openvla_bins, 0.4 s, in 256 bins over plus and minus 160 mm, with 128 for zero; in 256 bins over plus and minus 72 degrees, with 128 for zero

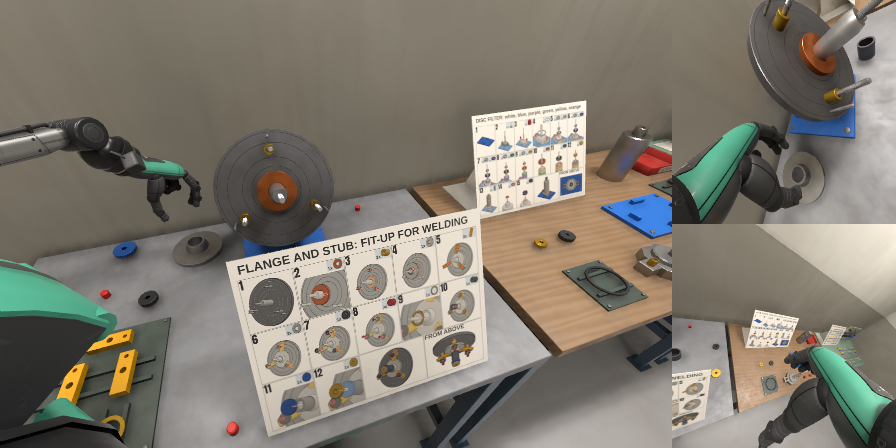R 335 -198 180, 1 76 65, 43 -59 68, 96, tips 15 -12 123, 21 106 124, 4 106 125, -13 107 122, -28 104 102. L -348 -36 643, -5 78 62, -52 51 -68, 56, tips 15 -12 124, 24 -82 125, 6 -82 125, -10 -40 66, -21 -39 60. Base. Head 26 39. Camera 564, -1 -76 -65

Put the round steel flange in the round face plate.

128 128 128 128 128 128 255 128 128 128 128 128 128 128 128 128 128 128 128 128 128 128 117 142 201 123 120 122 148 128 128 128 128 128 128 128 128 128 128 128 128 128 128 128 128 128 128 128 128
